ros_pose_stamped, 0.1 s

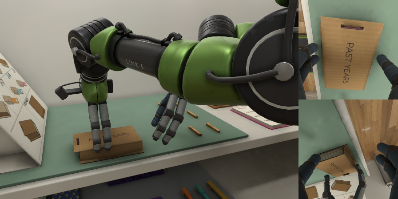R 418 211 70, 7 49 -87, -92 36 13, 100, tips 0 -59 145, 12 58 147, -12 58 147. L 499 336 50, 1 0 -100, 99 -13 1, 104, tips 0 61 145, 12 -60 146, -12 -60 146. Base. Camera -37 465 300, 85 -43 -29, -46 -89 -2
right_pose: {position: {x: 0.4179, y: 0.2109, z: 0.0699}, orientation: {x: -0.531, y: 0.807, z: 0.193, w: 0.173}}
right_gripper: {position: 0.0997}
right_thumb: {thumb_x: 0.0000, thumb_y: -0.0591, thumb_z: 0.1452}
right_index: {index_x: 0.0115, index_y: 0.0576, index_z: 0.1466}
right_middle: {middle_x: -0.0115, middle_y: 0.0578, middle_z: 0.1469}
left_pose: {position: {x: 0.4991, y: 0.3357, z: 0.0498}, orientation: {x: 0.752, y: 0.659, z: 0.004, w: 0.004}}
left_gripper: {position: 0.1037}
left_thumb: {thumb_x: 0.0000, thumb_y: 0.0608, thumb_z: 0.1453}
left_index: {index_x: 0.0115, index_y: -0.0600, index_z: 0.1463}
left_middle: {middle_x: -0.0115, middle_y: -0.0601, middle_z: 0.1463}
base: {forward: 0.0000, left: 0.0000, turn_left: 0.000}

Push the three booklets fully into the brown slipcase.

right_pose: {position: {x: 0.4052, y: 0.1873, z: 0.1044}, orientation: {x: -0.532, y: 0.806, z: 0.193, w: 0.172}}
right_gripper: {position: 0.0996}
right_thumb: {thumb_x: 0.0000, thumb_y: -0.0592, thumb_z: 0.1452}
right_index: {index_x: 0.0115, index_y: 0.0576, index_z: 0.1465}
right_middle: {middle_x: -0.0115, middle_y: 0.0581, middle_z: 0.1468}
left_pose: {position: {x: 0.4888, y: 0.3418, z: 0.0977}, orientation: {x: 0.750, y: 0.657, z: 0.046, w: 0.053}}
left_gripper: {position: 0.1057}
left_thumb: {thumb_x: 0.0000, thumb_y: 0.0615, thumb_z: 0.1452}
left_index: {index_x: 0.0115, index_y: -0.0607, index_z: 0.1462}
left_middle: {middle_x: -0.0115, middle_y: -0.0609, middle_z: 0.1462}
base: {forward: 0.0001, left: -0.0001, turn_left: 0.000}
